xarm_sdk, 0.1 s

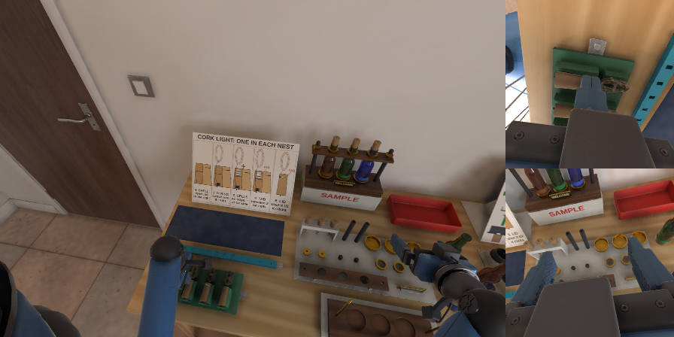R 453 -328 317, 82 0 -57, 0 -100 0, 94. L 349 276 61, 3 0 -100, 100 0 3, 0. Base. Camera 109 14 881, 67 12 -73, 18 -98 0
right.set_servo_cartesian([452.7, -327.9, 317.0, -179.9, -55.0, -0.1])
right.set_gripper_position(850)
left.set_servo_cartesian([348.8, 276.1, 61.5, 178.3, -0.1, 90.0])
left.set_gripper_position(0)
base.move(0.0, 0.0, 0.0)

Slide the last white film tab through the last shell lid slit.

right.set_servo_cartesian([452.7, -327.9, 317.1, -179.9, -55.0, -0.1])
left.set_servo_cartesian([349.2, 276.2, 59.2, 179.8, 0.2, 90.0])
base.move(0.1, 0.0, 0.0)
